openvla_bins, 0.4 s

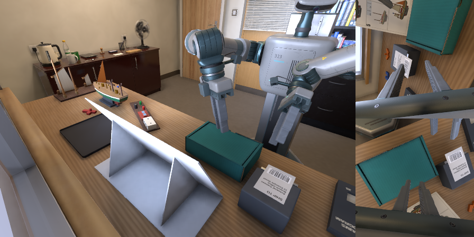R 146 26 588, 25 88 40, 22 35 -91, 22. L 321 70 580, -46 88 -12, 17 23 96, 54. Base. Camera 492, -1 -85 -52

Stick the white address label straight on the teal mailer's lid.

122 120 121 122 46 134 43 134 153 101 86 172 161 107 128 128 128
